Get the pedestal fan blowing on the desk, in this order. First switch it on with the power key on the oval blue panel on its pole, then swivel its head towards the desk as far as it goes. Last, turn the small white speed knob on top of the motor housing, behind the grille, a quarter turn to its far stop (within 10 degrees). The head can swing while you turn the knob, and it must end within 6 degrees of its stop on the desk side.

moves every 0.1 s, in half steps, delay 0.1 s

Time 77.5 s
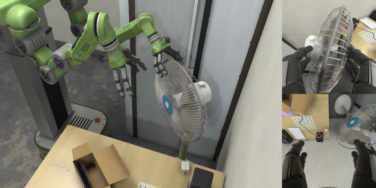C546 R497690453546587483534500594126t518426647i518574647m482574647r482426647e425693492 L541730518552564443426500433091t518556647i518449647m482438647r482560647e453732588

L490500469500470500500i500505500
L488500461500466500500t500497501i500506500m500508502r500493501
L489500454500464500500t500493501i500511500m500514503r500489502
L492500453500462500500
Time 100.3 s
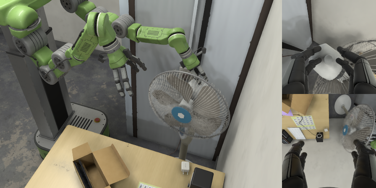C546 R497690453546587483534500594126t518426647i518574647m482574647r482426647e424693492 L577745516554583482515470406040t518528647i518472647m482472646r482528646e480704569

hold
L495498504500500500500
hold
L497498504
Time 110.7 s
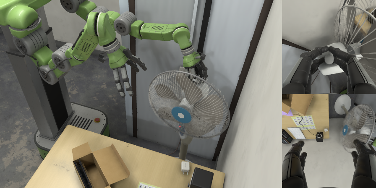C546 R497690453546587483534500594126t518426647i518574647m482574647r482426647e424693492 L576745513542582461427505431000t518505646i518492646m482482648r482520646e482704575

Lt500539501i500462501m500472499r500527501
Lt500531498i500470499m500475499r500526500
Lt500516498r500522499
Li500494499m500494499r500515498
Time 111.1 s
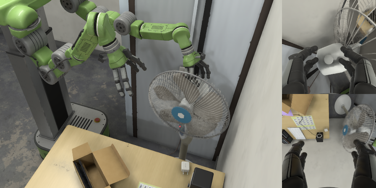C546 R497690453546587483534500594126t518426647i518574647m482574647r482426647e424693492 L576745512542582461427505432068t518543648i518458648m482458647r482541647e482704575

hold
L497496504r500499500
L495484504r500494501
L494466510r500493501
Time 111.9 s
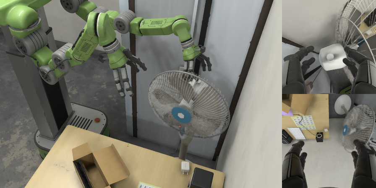C546 R497690453546587483534500594126t518426647i518574647m482574647r482426647e424693492 L575733515543582461428505431079t518548647i518452647m482452647r482548646e482701576

L455414544501482502500
L447420542501476502500
L444426541501476502500
L448432539501476502500
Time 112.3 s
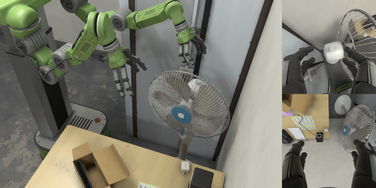C546 R497690453546587483534500594126t518426647i518574647m482574647r482426647e424693492 L567716524547582466436505423080t518548647i518452647m482452647r482548646e477700579

L457442535501478502500
L466456526501482502500
L480476514
hold
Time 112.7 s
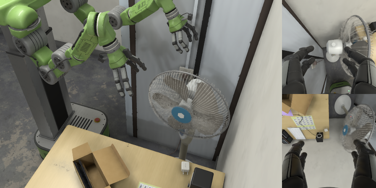C546 R497690453546587483534500594126t518426647i518574647m482574647r482426647e424693492 L558704531552581473448505415080t518548647i518452647m482452647r482548646e472698580

hold
hold
L497498504
hold
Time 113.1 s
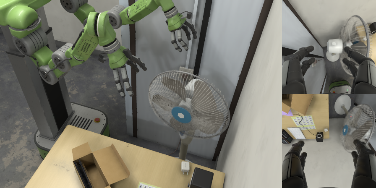C546 R497690453546587483534500594126t518426647i518574647m482574647r482426647e425693492 L558703532551582474449505414080t518548647i518452647m482452647r482548646e472697579

hold
hold
hold
hold
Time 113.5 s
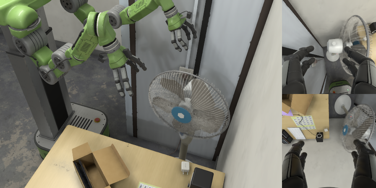C546 R497690453546587483534500594126t518426647i518574647m482574647r482426647e424693492 L557703532551582474449505414080t518548647i518452647m482452647r482548646e472697580

hold
hold
hold
hold
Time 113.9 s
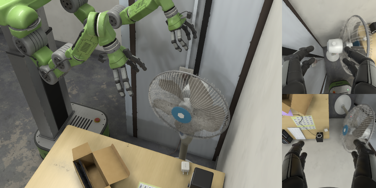C546 R497690453546587483534500594126t518426647i518574647m482574647r482426647e424693492 L558703532551582474449505414080t518548647i518452647m482452647r482548646e472697580

hold
hold
hold
hold
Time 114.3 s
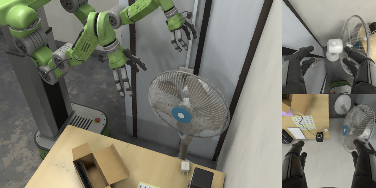C546 R497690453546587483534500594126t518426647i518574647m482574647r482426647e424693492 L558703532551582474449505414080t518548647i518452647m482452647r482548646e472697580

hold
hold
hold
hold
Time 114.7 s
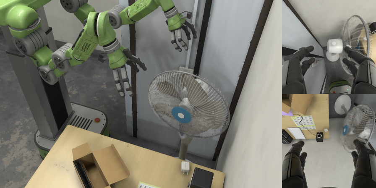C546 R497690453546587483534500594126t518426647i518574647m482574647r482426647e424693492 L558703532551582474449505414080t518548647i518452647m482452647r482548646e472697580

hold
hold
hold
hold
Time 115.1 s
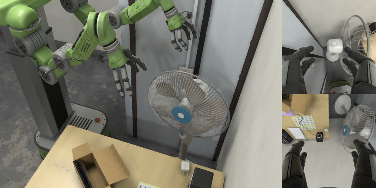C546 R497690453546587483534500594126t518426647i518574647m482574647r482426647e424693492 L558703532551582474449505414080t518548647i518452647m482452647r482548646e472697580

hold
hold
hold
hold
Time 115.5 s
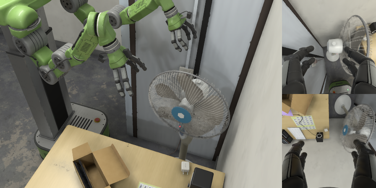C546 R497690453546587483534500594126t518426647i518574647m482574647r482426647e424693492 L558703532551582474449505414080t518548647i518452647m482452647r482548646e472697580

hold
hold
hold
hold
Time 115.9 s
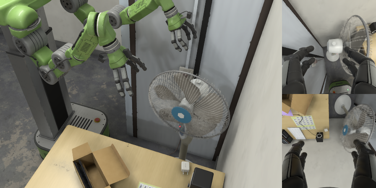C546 R497690453546587483534500594126t518426647i518574647m482574647r482426647e424693492 L558703532551582474449505414080t518548647i518452647m482452647r482548646e472697580

hold
hold
hold
hold
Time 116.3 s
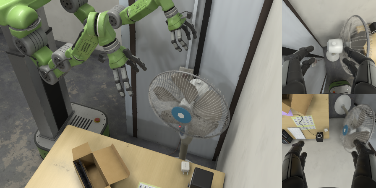C546 R497690453546587483534500594126t518426647i518574647m482574647r482426647e424693492 L558703532551582474449505414080t518548647i518452647m482452647r482548646e472697580

hold
hold
hold
hold
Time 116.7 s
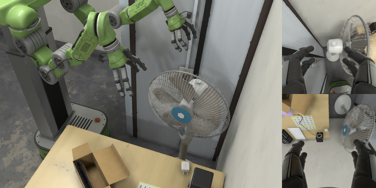C546 R497690453546587483534500594126t518426647i518574647m482574647r482426647e424693492 L558703532551582474449505414080t518548647i518452647m482452647r482548646e472697580

hold
hold
hold
hold
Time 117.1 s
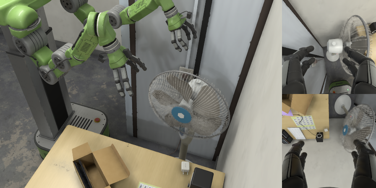C546 R497690453546587483534500594126t518426647i518574647m482574647r482426647e424693492 L558703532551582474449505414080t518548647i518452647m482452647r482548646e472697580

hold
hold
hold
hold
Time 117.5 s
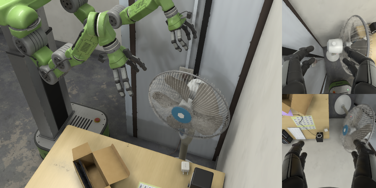C546 R497690453546587483534500594126t518426647i518574647m482574647r482426647e424693492 L558703532551582474449505414080t518548647i518452647m482452647r482548646e472697580

hold
hold
hold
hold
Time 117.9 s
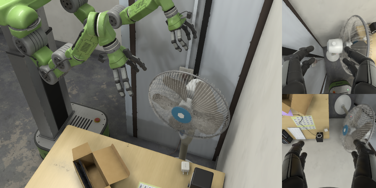C546 R497690453546587483534500594126t518426647i518574647m482574647r482426647e424693492 L558703532551582474449505414080t518548647i518452647m482452647r482548646e472697580

hold
hold
hold
hold
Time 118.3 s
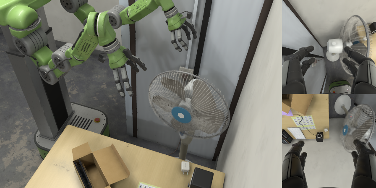C546 R497690453546587483534500594126t518426647i518574647m482574647r482426647e424693492 L558703532551582474449505414080t518548647i518452647m482452647r482548646e472697580

hold
hold
hold
hold
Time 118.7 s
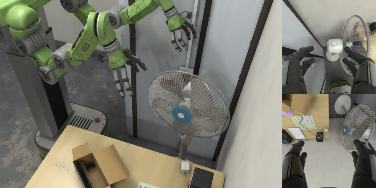C546 R497690453546587483534500594126t518426647i518574647m482574647r482426647e424693492 L558703532551582474449505414080t518548647i518452647m482452647r482548646e472697580

hold
hold
hold
hold
